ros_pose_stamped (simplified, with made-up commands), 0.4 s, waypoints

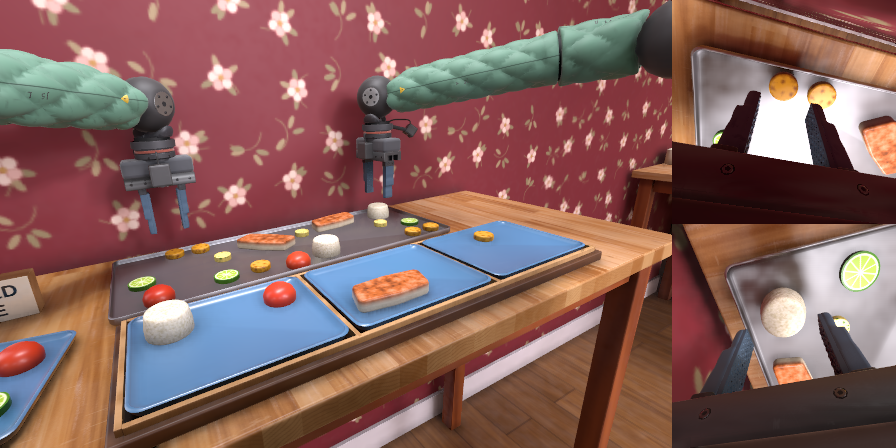R 865 -356 930, 0 0 -100, -100 -1 0, 62. L 890 100 929, 0 0 -100, 0 -100 0, 44. Camera 194 133 1115, 83 -46 -31, -50 -87 -5
right_pose: {position: {x: 0.8654, y: -0.3559, z: 0.9303}, orientation: {x: 0.710, y: -0.704, z: -0.001, w: 0.001}}
right_gripper: {position: 0.0620}
left_pose: {position: {x: 0.8903, y: 0.1001, z: 0.9294}, orientation: {x: -1.000, y: 0.000, z: 0.000, w: 0.001}}
left_gripper: {position: 0.0437}

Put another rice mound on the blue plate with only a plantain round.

right_pose: {position: {x: 0.8653, y: -0.3564, z: 0.8857}, orientation: {x: 0.710, y: -0.704, z: -0.001, w: 0.001}}
left_pose: {position: {x: 0.8896, y: 0.1001, z: 0.8787}, orientation: {x: -1.000, y: 0.000, z: 0.000, w: 0.000}}
